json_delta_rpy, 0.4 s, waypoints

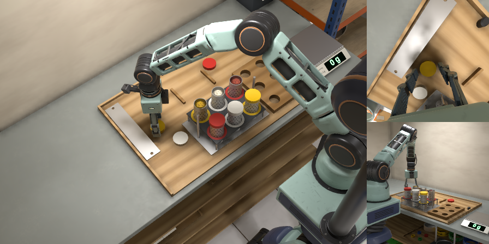R 560 250 41, 0 0 -100, 78 -62 0, 65. Base. Camera -191 656 1286, 46 -32 -83, -62 -78 -5

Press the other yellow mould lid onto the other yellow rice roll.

{"arm": {"position": {"x": 0.5, "y": -0.1, "z": -8.0}, "rotation": {"roll": 0.0, "pitch": -0.1, "yaw": 0.0}}, "base": {"forward": -0.1, "left": 0.0, "turn_left": 0.0}}
